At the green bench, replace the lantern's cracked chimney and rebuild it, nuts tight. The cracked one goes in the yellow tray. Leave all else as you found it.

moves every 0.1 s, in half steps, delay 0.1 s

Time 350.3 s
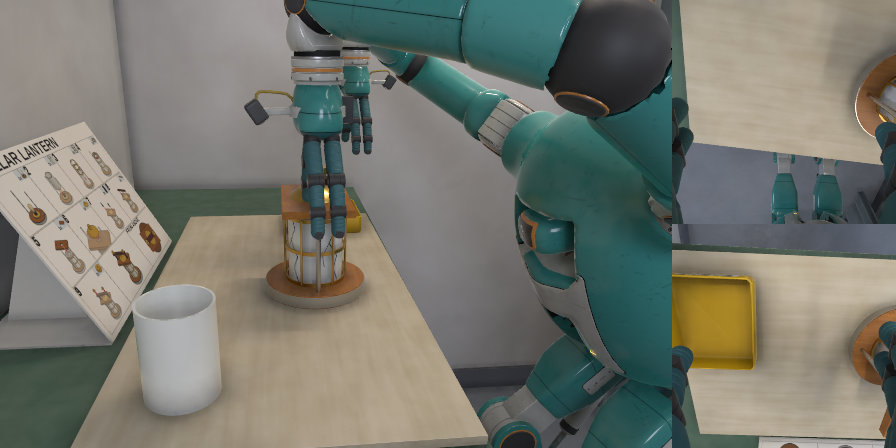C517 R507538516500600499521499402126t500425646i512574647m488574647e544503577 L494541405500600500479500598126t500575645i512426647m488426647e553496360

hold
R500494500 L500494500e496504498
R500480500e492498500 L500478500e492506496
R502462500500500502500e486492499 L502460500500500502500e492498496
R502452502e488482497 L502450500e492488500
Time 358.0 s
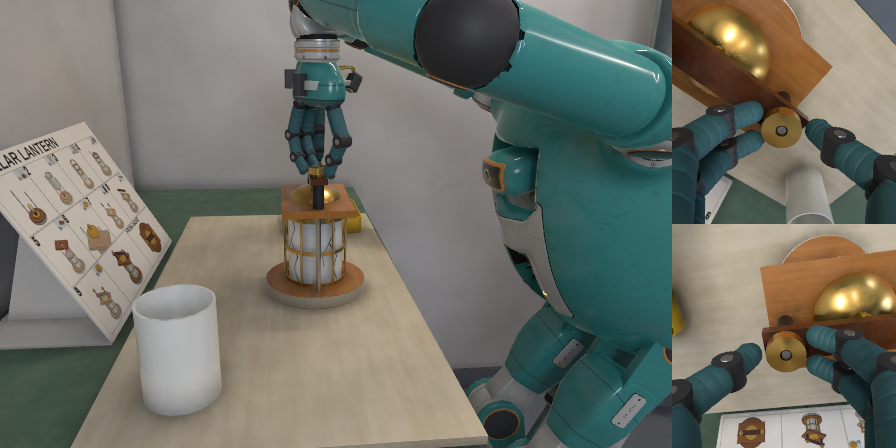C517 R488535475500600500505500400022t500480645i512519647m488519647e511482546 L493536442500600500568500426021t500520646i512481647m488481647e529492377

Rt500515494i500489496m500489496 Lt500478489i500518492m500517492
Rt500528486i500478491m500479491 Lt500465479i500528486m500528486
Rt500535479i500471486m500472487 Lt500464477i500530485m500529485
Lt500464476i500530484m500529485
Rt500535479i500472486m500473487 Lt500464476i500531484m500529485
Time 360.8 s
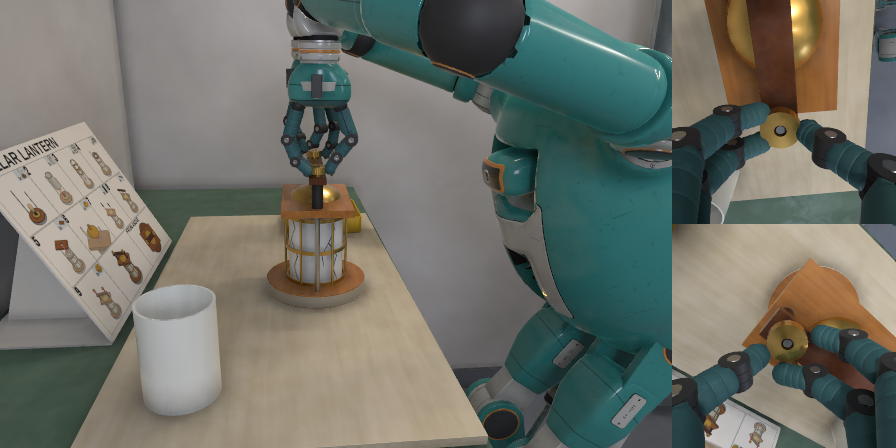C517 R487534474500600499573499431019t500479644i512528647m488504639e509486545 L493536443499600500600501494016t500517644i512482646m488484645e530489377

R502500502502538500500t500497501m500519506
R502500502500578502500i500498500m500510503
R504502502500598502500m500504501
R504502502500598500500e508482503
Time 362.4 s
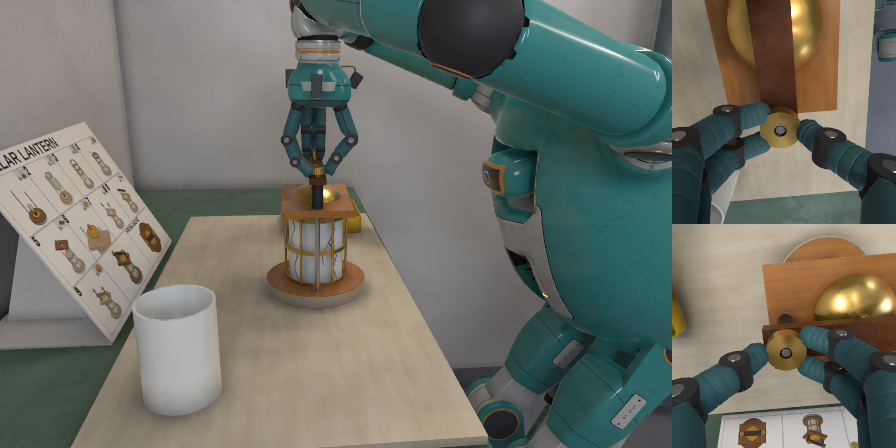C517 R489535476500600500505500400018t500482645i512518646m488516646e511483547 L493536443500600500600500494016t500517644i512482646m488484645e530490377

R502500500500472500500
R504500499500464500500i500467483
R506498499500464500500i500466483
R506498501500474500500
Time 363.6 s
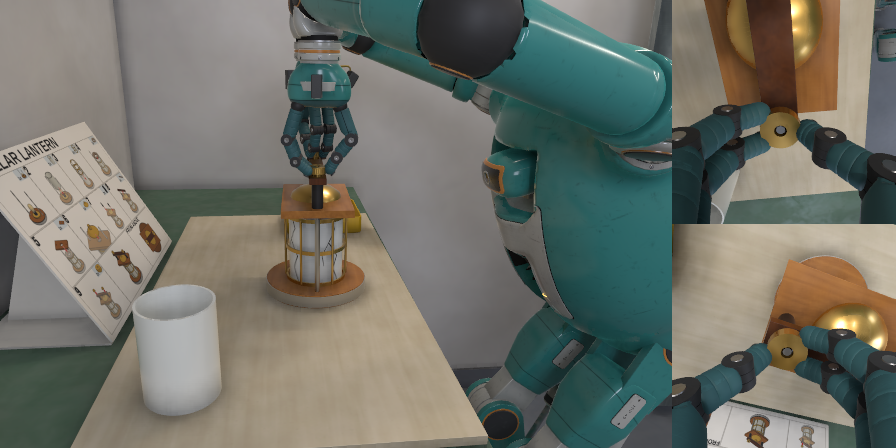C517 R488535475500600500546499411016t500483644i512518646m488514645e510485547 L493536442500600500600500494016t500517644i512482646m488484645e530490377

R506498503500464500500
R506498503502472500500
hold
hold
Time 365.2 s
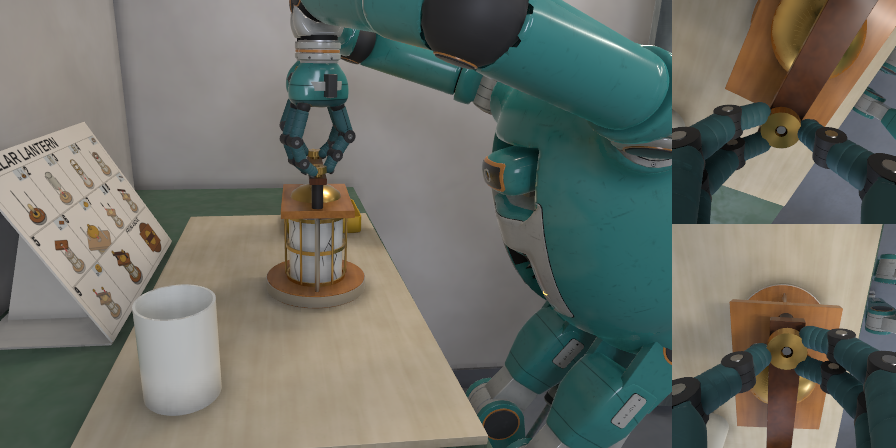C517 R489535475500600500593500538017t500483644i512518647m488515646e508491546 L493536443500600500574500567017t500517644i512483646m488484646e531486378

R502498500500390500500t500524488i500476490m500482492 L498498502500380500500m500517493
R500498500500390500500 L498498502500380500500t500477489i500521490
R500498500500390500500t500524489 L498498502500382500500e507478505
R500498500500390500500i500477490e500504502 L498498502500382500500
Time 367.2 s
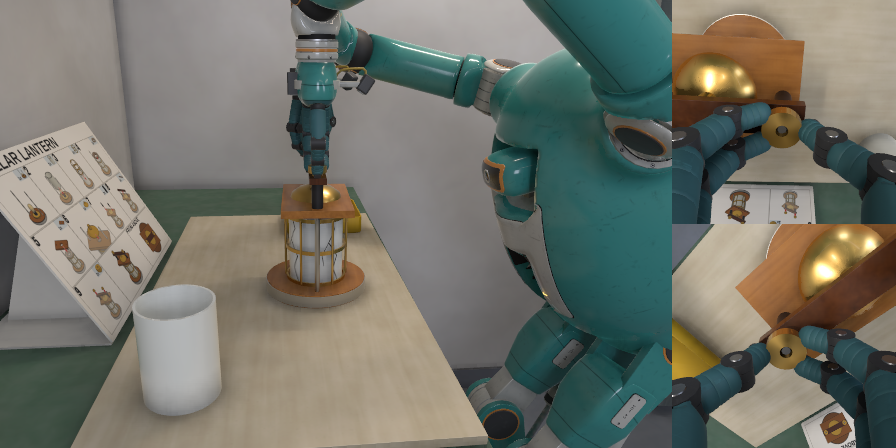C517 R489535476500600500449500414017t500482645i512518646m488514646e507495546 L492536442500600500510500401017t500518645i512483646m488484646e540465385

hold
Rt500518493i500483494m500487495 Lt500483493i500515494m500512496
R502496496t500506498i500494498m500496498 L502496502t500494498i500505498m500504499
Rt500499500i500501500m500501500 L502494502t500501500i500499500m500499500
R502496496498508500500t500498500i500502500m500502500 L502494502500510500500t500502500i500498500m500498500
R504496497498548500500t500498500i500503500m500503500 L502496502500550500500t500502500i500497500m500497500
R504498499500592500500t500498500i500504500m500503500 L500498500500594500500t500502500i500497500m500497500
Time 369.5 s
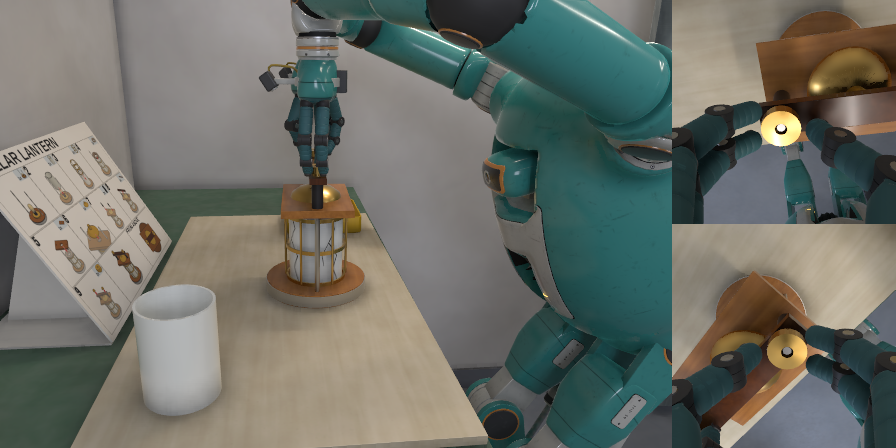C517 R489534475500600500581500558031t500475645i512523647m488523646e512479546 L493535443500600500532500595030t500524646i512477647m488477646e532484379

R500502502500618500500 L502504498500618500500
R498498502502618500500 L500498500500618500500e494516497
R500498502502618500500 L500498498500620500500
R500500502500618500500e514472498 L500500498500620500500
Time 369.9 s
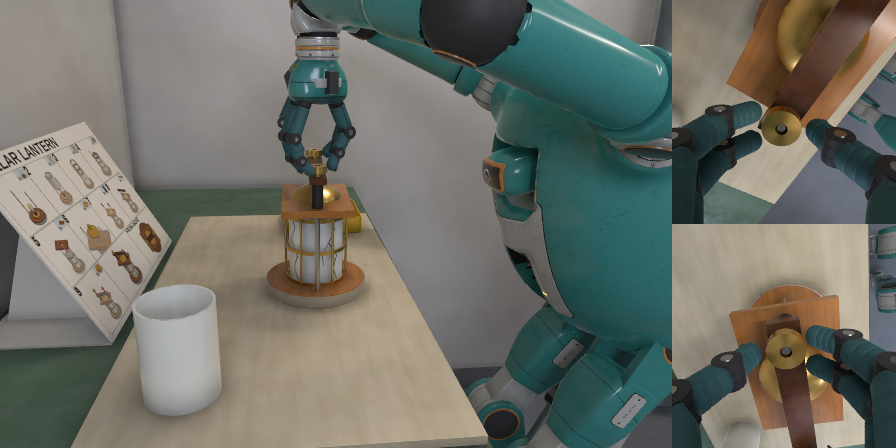C517 R489534475500600500597500475031t500475645i512523647m488523646e514476545 L493535443500600500593500536030t500524646i512477647m488477646e530488378

R500500502500620502500 L498502498500618500500e496512499
R502500502500610502500 L498500498500610500500
R502500502500568500500 L500498498500568500500
L500502500500524500500
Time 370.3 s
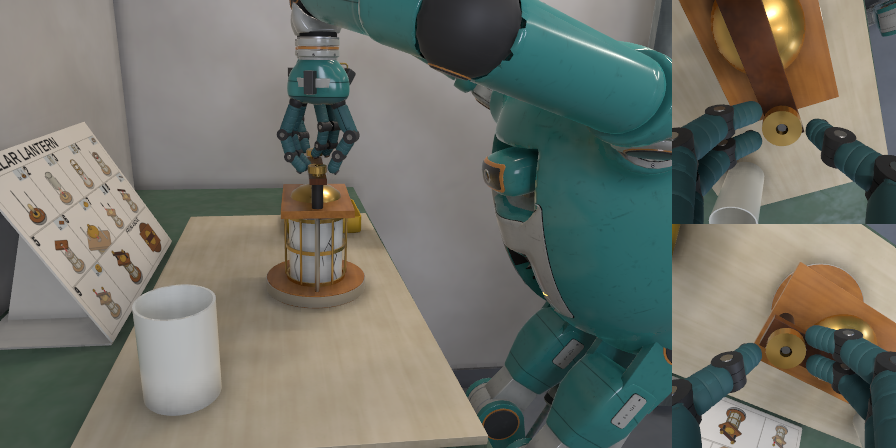C517 R489534475500600500548500412031t500475645i512523647m488523646e516471545 L493535442500600500590500456030t500524646i512477647m488477646e529491378

R500500500500504500500 L500500500500504500500
L500500500
hold
Rt500504500i500496500m500496500 Lt500495500i500505500m500504500
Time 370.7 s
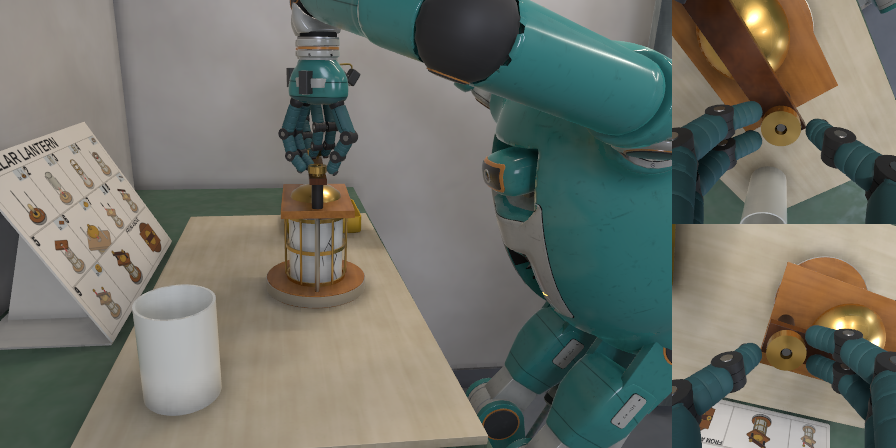C517 R489534475500600500544500410031t500475645i512523647m488523646e516471545 L493535442500600500588500452030t500524646i512477647m488477646e529491378

R500502500t500505500i500495500m500495500 L500502500i500506500m500505500
R500504498i500495500 L500504502t500495500i500506500
Rt500505500i500495500m500495500 Lt500495500i500506500m500505500
Rt500499500i500495500m500495500 Lt500499500i500502499m500501500
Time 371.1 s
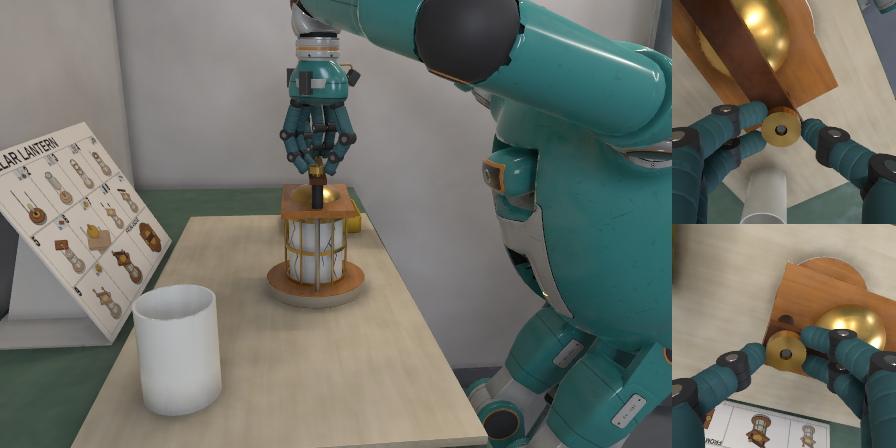C517 R489535475500600500544500410022t500479646i512518647m488518647e516471545 L493535443500600500588500452021t500520646i512482648m488481647e529491378

Rt500505498i500496499m500497499 Lt500490496i500508497m500507498
R498500500500492500500t500515494i500489496m500491496 L500502500500492500500t500480491i500515494m500514495
R498500500500450500500t500525489i500483492m500484493 L500500500500452500500t500473487i500521491m500520492
R498500500500408500500t500526487i500481491m500482492 L500500500500408500500
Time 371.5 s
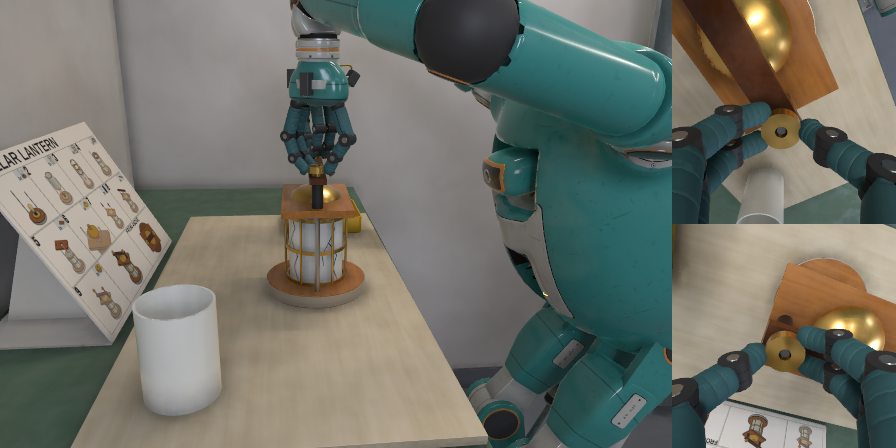C517 R489535475500600500557500418019t500481645i512517647m488516646e516472545 L493536443500600500594500466018t500518645i512483647m488482646e529491378

R498498498500388500500t500524489i500482492m500484493 L500500500500386500500i500521491m500520491e506478501
R498498498500382498500t500525488i500480492m500482493 L498498500500380500500m500520492
R498498498500382498500 L498498500500382500500
R498498498498380500500 L500498500500382500500
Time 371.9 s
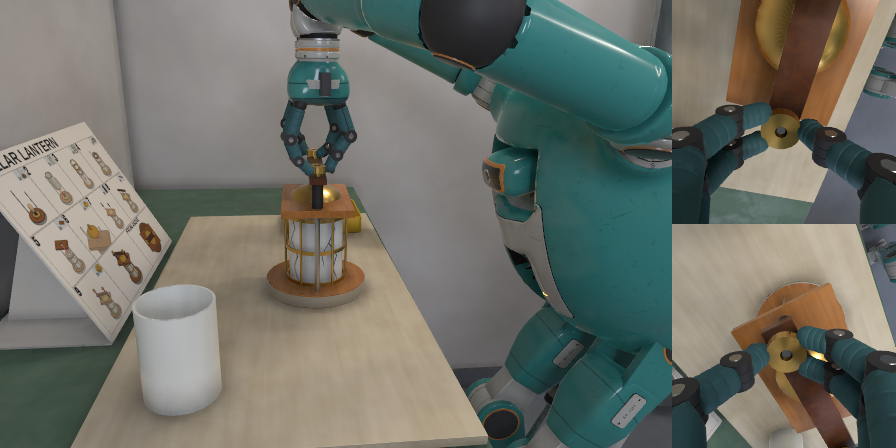C517 R489535475501600500599499490018t500482644i512517646m488517646e513477546 L493536443500600500587500550017t500518645i512484646m488482646e530487378

R501498496498382500500i500479491m500481492e494514501 L500498500500382500500
R500498498500382500500 L500498500500382500500
R500498498500382500500 L500498500500382500500e508478503
R500498498500382500500 L500498500500380500500
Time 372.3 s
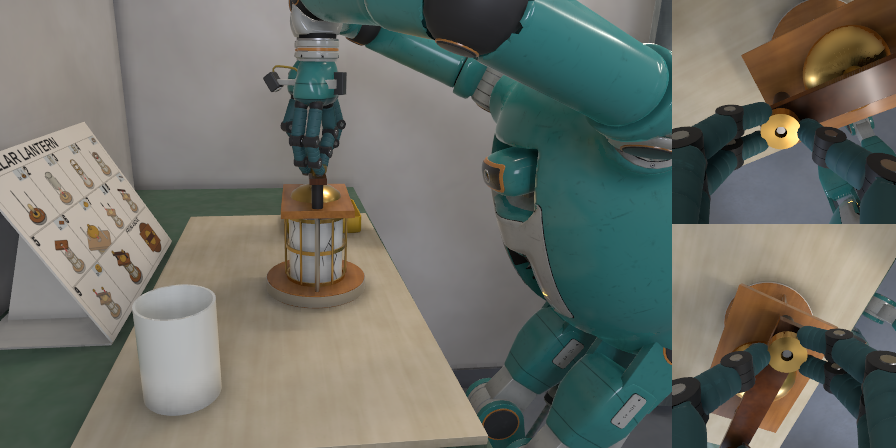C517 R489535475501600500571499570018t500482644i512517646m488517646e511481546 L493536443500600500517500598017t500517645i512484646m488482646e532483379

R500498498500382500500 L500498500500380500500
R500498498498382500500 L500498500502382500500e507478505
R500498498498382500500e496512501 L500498500502382498500
R500498498500382500500 L502498500500382498500
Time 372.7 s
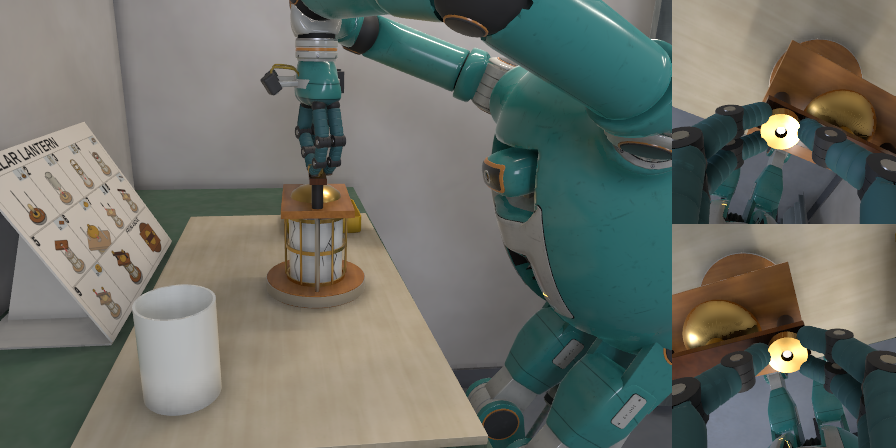C517 R489535475501600500491500600018t500482644i512517646m488517646e510485546 L492535443500600500434500575017t500518645i512484646m488482646e533479380

R500498498500380500500 L502500500500382500500
R500498500498380500500 L502500500500382500500
R500498500498380500500 L502498500500380498500
R498498500500382500500e496510499 L502498500500380498500e511474509
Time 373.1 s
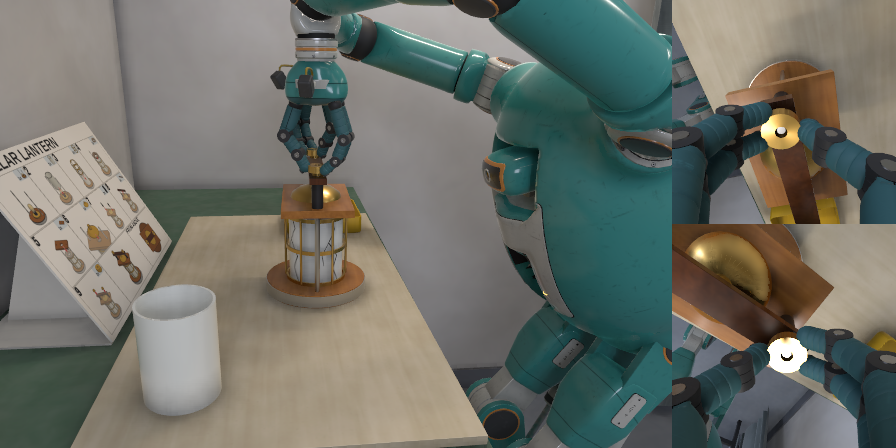C517 R489535475500600500417500556018t500482645i512517646m488517646e509490546 L492535442500600500400500497017t500518645i512484646m488482646e535475380

R498498500500382500500 L502498502500382500500
R498498500500382500500 L504498502500382500500
R498498498498382500500 L502498502500382500500
R498498498498382498500e496510498 L502500502500382500500i500519492e511474511
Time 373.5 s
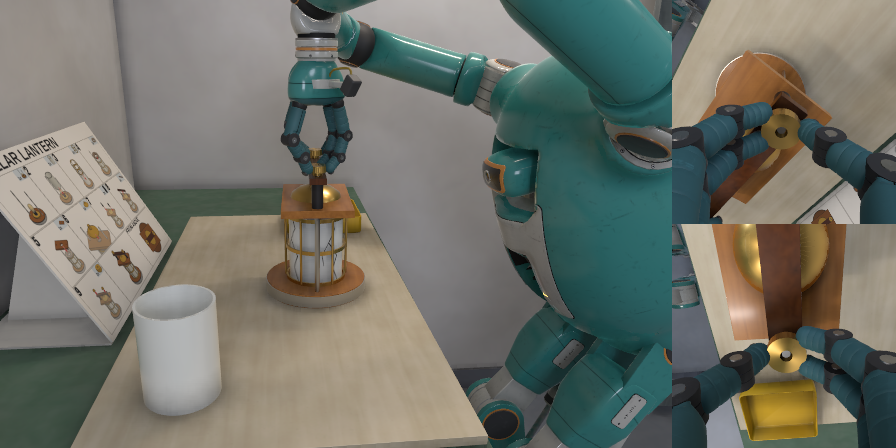C517 R489535475500600500408500461017t500482645i512516646m488517646e508493546 L492535442500600500449500414017t500518645i512484646m488483646e537470382

R498498498500380500500 L501498504500382500500
R498498498500390500500 L501498504500392498500
R498498498500432500500 L501500504502432500500
R498498498500474500500 L501500504502474500500
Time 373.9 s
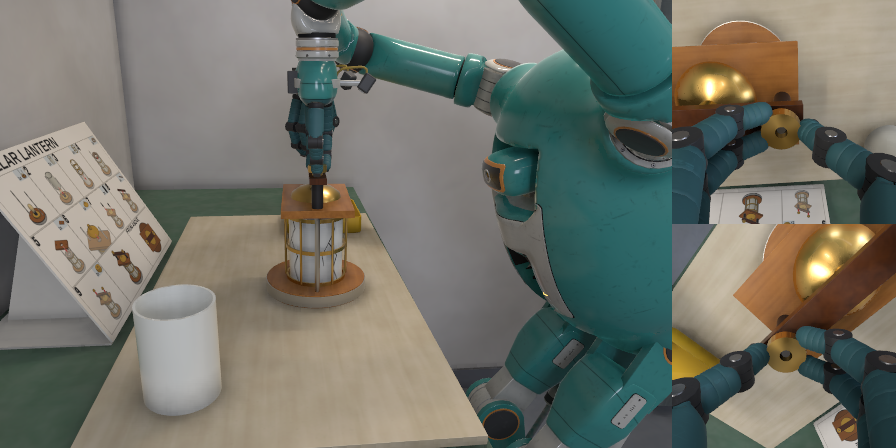C517 R489535476500600500447500415018t500482645i512516646m488516646e507495546 L493535442500600500508500400017t500518645i512484646m488483646e539465384

hold
hold
R499496496t500519492i500485494m500486495 L499498504t500480491i500515494m500515494
Rt500507498i500495499m500495499 L499496504t500493498i500505499m500505499
R498494498t500499500i500501500m500501500 Lt500501500i500499500m500499500
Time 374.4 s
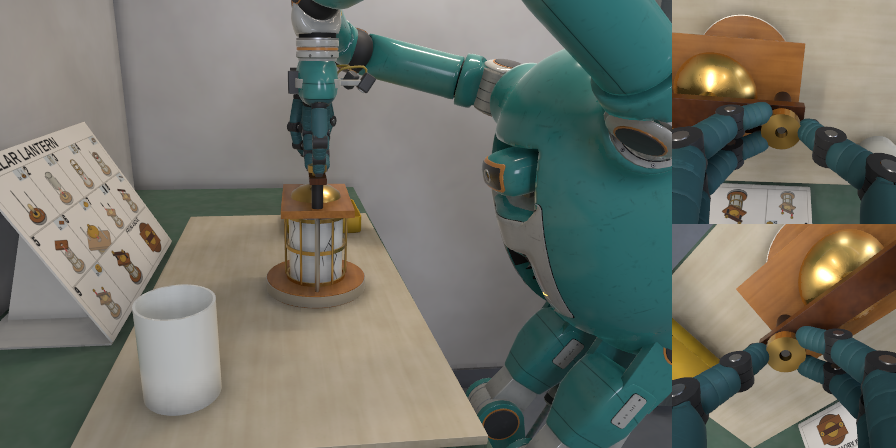C517 R489535476500600500450500414019t500481645i512516646m488516646e507495546 L493535442500600500511500401018t500518645i512484647m488482646e539465384

R500494498500510500500t500499500i500502500m500502500 L499496504500510500500t500502500i500498500m500498500
R500496498500550500500t500498499i500503499m500504499 L500496502500550500500t500502500i500497500m500497500
R500498498500594500500t500498499i500504500m500504500 L500498500500594502500t500503499i500496500m500496500e493514493
R500500498500614500500i500503500 L498500500500614502500
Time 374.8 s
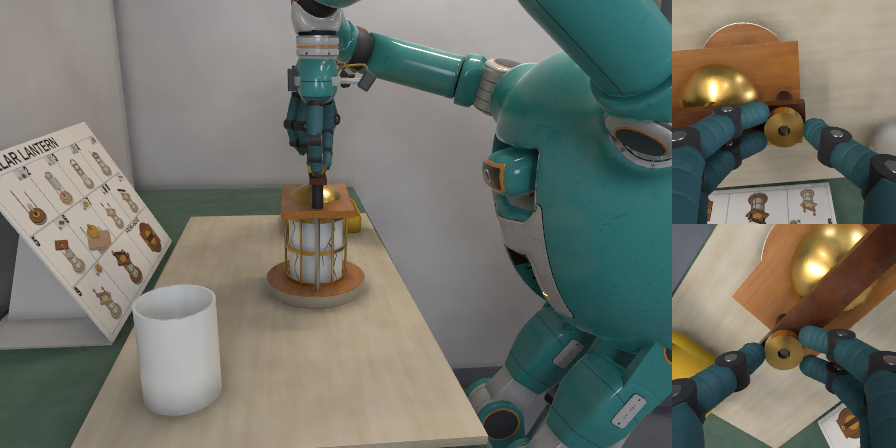C517 R489534475500600500416500446026t500477645i512520646m488520646e507494545 L493534442500600500464500407026t500523645i512480647m488479646e539467383

R502500498500618500500e506480503 L498500500500618500500
R502502498500618500500 L498500500500620500500i500498500
R500500498500620502500i500502500m500501500 L498500500500620500500i500498500
R500500500500618502500m500502500 L500500502500618500500m500499500e491520495
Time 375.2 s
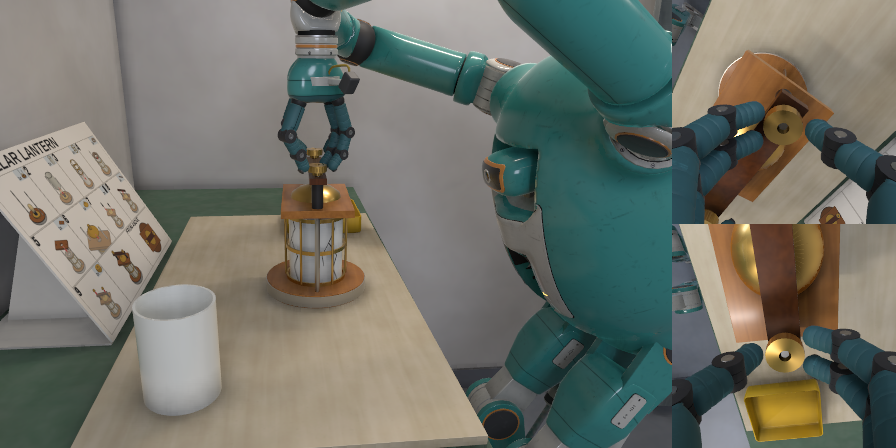C517 R489534475500600500405500530028t500477645i512522646m488522646e508490546 L492535443500600500405500468029t500524645i512477647m488477647e536473381

R500498500500618500500t500499500i500502500 L500500502500618500500
R500500500500620500500e504482501 L500500502500620502500
R498500500500618500500t500499501 L500502500500618500500t500501501
R498500500500616500500 L502500500500618500500
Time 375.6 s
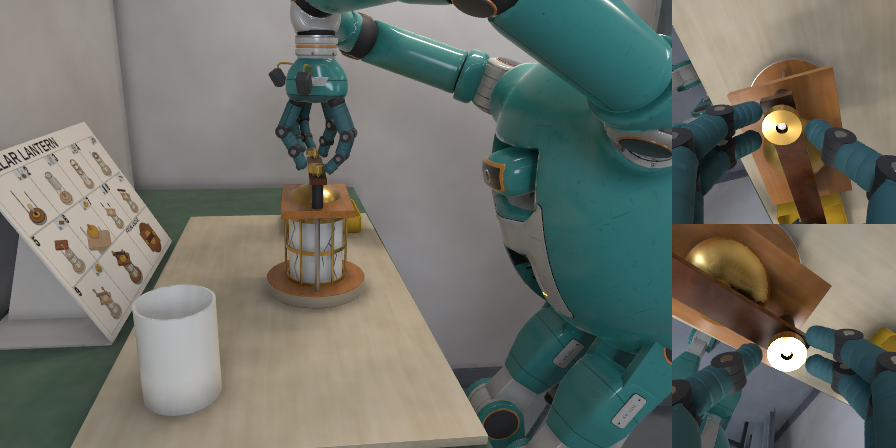C517 R489534475500600500463500593031t500475645i512523646m488523646e509487546 L492535443500600500416500554030t500524645i512477647m488477647e534477380

R498502500500618500500e506482499 L502502500500618500500
R498500500500618502500 L500500500500618500500e495518495
R500498500500618502500 L502500500500618500500
R500498500500620500500 L502498502502620500500
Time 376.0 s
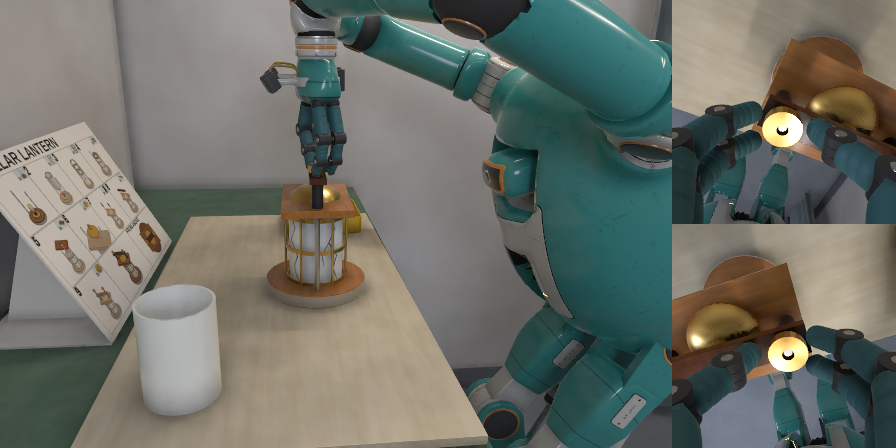C517 R489534475500600500538500592031t500475646i512523646m488523646e511483546 L492535443500600500477500597031t500525646i512477647m488477647e532482379

R498500502500618500500e508478497 L502500500500618500500e494514497
R498500502500618500500 L500500498500618500500
R500500502500618500500 L502500500500618500500
R500502502500618500500 L502502500500618500500
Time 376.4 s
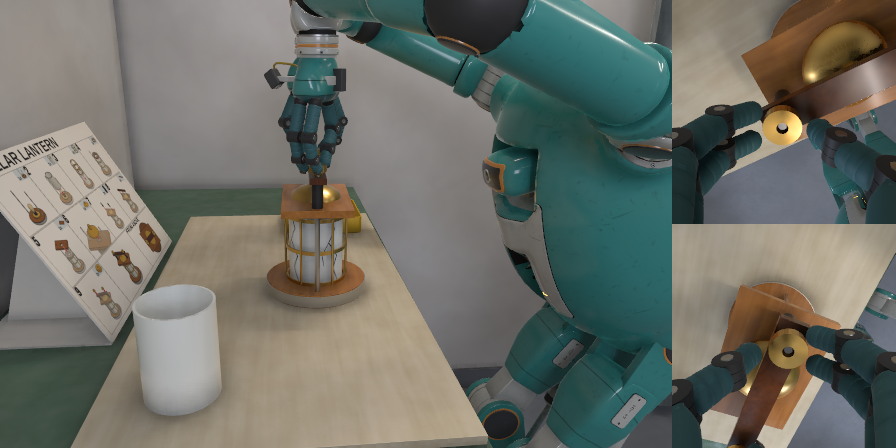C517 R489534475500600500598500518031t500475646i512523646m488523646e513479546 L493535443500600500569500572031t500525646i512477647m488477647e531485379

R500500502502618500500e511476495 L500500498500620500500e496514498
R502500502502618500500 L500500498502618500500
R502498500500618500500 L500500498500616500500
R500498500500618502500 L500500498500618500500
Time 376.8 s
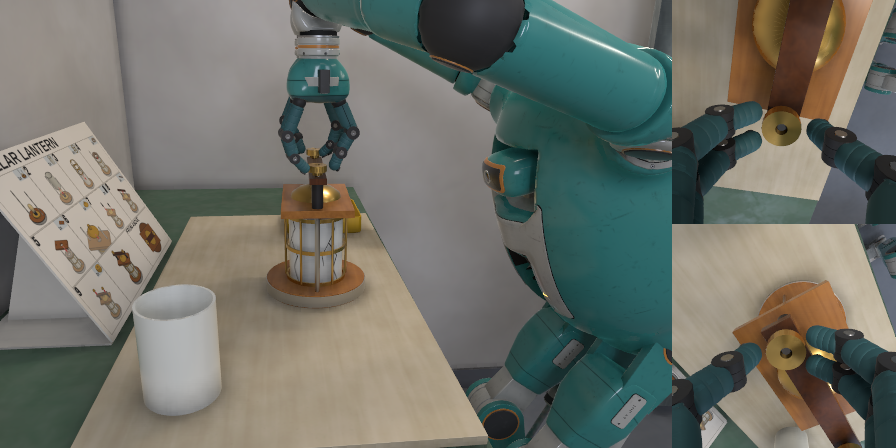C517 R489534475500600500583500445031t500475646i512523646m488523646e515474545 L493535443500600500600500504031t500525646i512477647m488477647e530489378

R500500502500610500500e513476496 L498500500500612500500e500510502
R502500500500570500500 L498500498500570500500
L500498500500524500500
R500502500500504500500 L500500500500504500500
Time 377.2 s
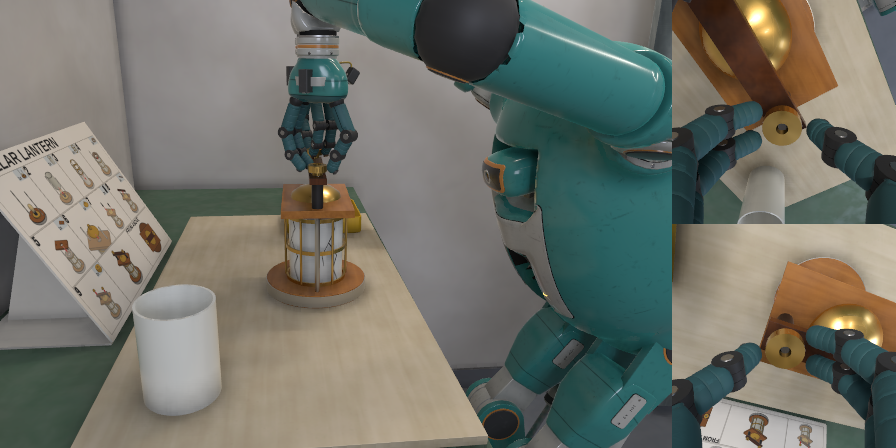C517 R489534475500600500544500410031t500475646i512523646m488523646e516471545 L493535443500600500588500452031t500525646i512477647m488477647e529491378

hold
hold
R500502502t500505500i500496500m500497500 L500502500t500495500i500505500m500504500
R500504502i500495500m500496500 L500506500t500494500i500506500m500505500
Rt500506500 Lt500494500i500506500m500505500
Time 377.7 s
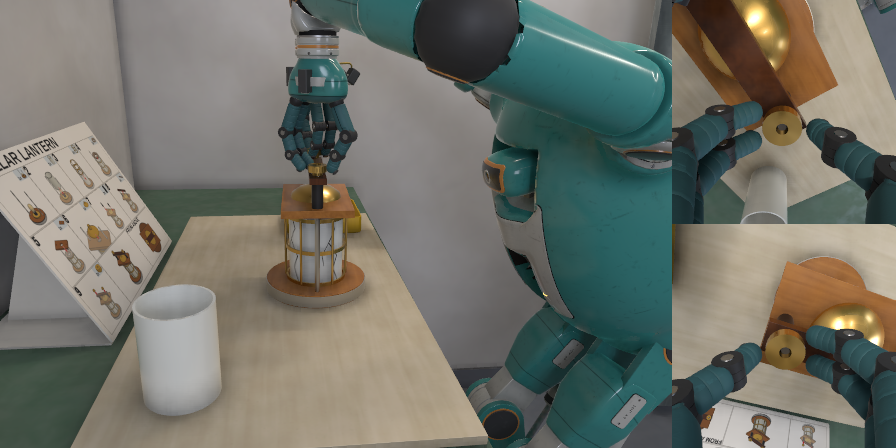C517 R489534475500600500544500410027t500478646i512522646m488522646e516471545 L493535443500600500588500452027t500523646i512479647m488478647e529491378

Rt500506500i500495500m500496500 Lt500494500i500506500m500505500
Rt500501500i500499500m500496500 Lt500499499i500501499m500505500
R500500500500492500500i500501500m500496500 L500500500500492500500t500489496i500508497m500507498
R498502500500450500500t500507497i500495498m500497499 L500500502500452500500t500480490i500516493m500514494
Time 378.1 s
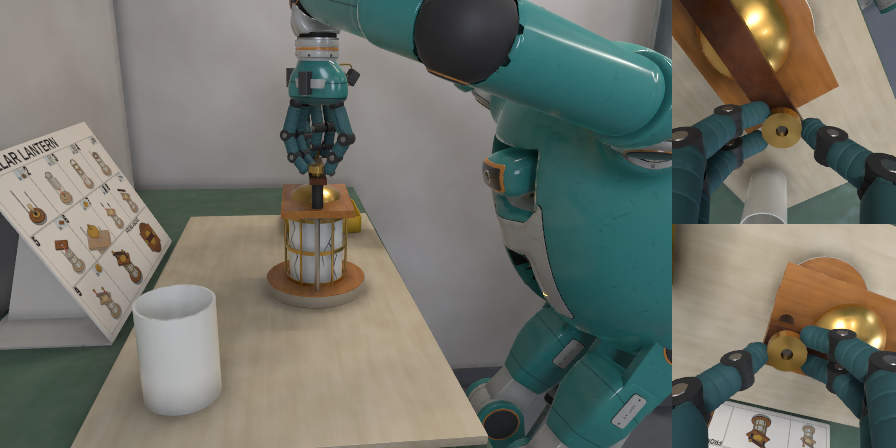C517 R489534475500600500546500411022t500480646i512520647m488518647e516471545 L493535443500600500589500454020t500520646i512482647m488482647e529491378

R498502500500408500500t500517493i500487496m500491497 L500500502500408500500t500473486i500521491m500519491
R498500500500388500500t500521491i500484494m500488495 L500500502500386500500m500518492
R500500498500382500500t500521491i500483494m500487495 L500498502500382500500t500474487e506480501
R500500498500380498500t500522490i500481493m500485494 L500498502500380500500i500521492
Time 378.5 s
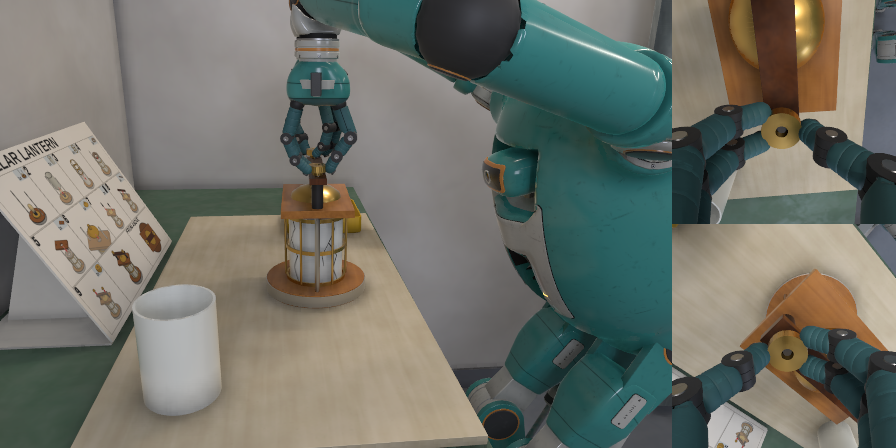C517 R488535475500600500595500468018t500483645i512519646m488517646e514476546 L493536443500600500596500528017t500518645i512483646m488484646e530488378

R500498498500380498500t500524488i500479492m500483493 L498498502500380500500
R500498500500382500500t500525487i500478491m500482492e494516503 L498498502500380500500
R500498500500382500500 L498498502500382500500
R500498500500382500500 L498498502500382500500e508478503
